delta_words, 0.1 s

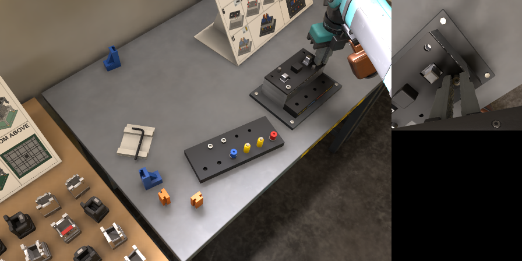R 357 729 710, 1 100 0, 96 -1 26, 11. Camera 823, 0 84 54, 100 0 0

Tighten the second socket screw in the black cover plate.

R down 1 ccw 3 close 11
